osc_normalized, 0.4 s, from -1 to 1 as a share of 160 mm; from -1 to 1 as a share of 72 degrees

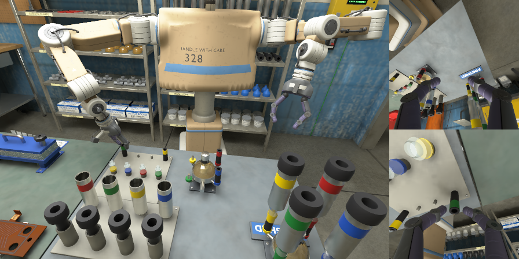R 214 -368 811, -28 21 -94, -60 -80 0, 31, tips 0 -23 146, 0 25 146. L 343 249 1001, 27 -22 -94, 65 76 0, 54, tips 0 36 146, 0 -35 147. Base. Camera 950 -104 1357, -84 5 -54, 4 100 3

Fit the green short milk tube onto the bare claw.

[-0.001, 0.001, -0.044, 0.000, 0.000, 0.000, 0.72, 0.000, 0.040, 0.000, 0.000, -0.027, 0.000, 0.000, 0.000, 0.000, 0.000, 0.000, 0.000, 0.14, 0.000, 0.000, 0.000, 0.000, 0.000, 0.000, 0.000, 0.000, 0.000]
